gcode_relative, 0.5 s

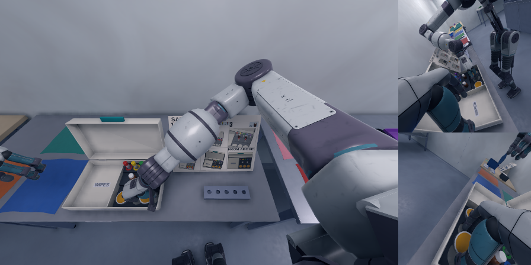R 343 180 34, -1 -6 -100, 24 97 -6, 58, tips 21 19 153, 30 97 155, 6 98 154. L 434 501 255, 0 0 -100, 6 100 0, 58, tips 21 -19 154, 30 -97 155, 6 -97 155. Base. Head -14 50. Camera 131 -19 673, 62 -15 -77, -24 -97 0

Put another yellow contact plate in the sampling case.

T1 G91 G1 X1.9 Y2.2 Z7.6 A-10.1 B2.0 C-0.1 S57.9
T2 G91 G1 X0.0 Y0.0 Z0.0 A0.0 B0.0 C0.0 S58.2
